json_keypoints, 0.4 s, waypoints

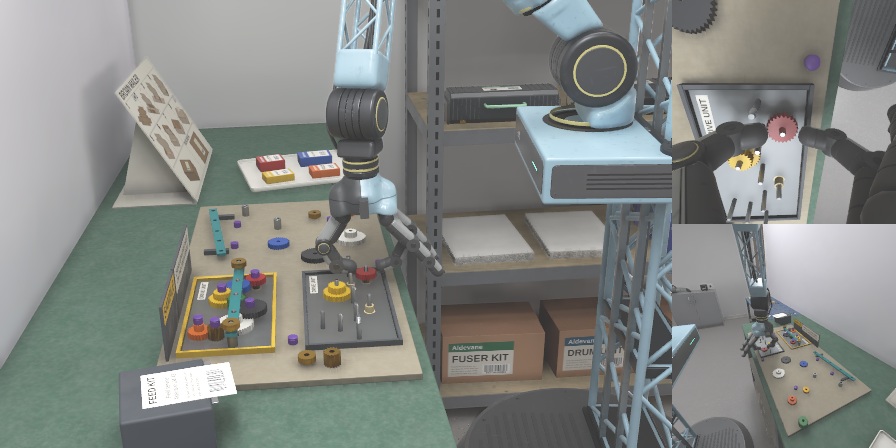R 465 233 38, -4 0 -100, -100 -9 3, 32, tips 0 -29 158, 30 116 163, 0 26 160, -30 118 162. Base. Camera 407 1512 639, 8 -92 -37, -100 -7 -3
{"arm": {"points": [469.2, 232.8, 157.9, 490.6, 235.5, 37.1, 439.2, 231.0, 38.9], "thumb": [0.0, -29.3, 157.8], "index": [30.3, 116.4, 163.2], "middle": [0.0, 25.7, 160.1], "ring": [-30.3, 118.3, 162.5]}, "base": [0.0, 0.0, 0.000]}

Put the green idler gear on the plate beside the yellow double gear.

{"arm": {"points": [469.2, 232.9, 160.7, 490.8, 235.6, 39.9, 439.2, 231.1, 41.7], "thumb": [0.0, -28.6, 157.7], "index": [30.3, 124.1, 157.9], "middle": [0.0, 26.5, 160.1], "ring": [-30.3, 124.9, 157.0]}, "base": [0.1, 0.0, 0.000]}
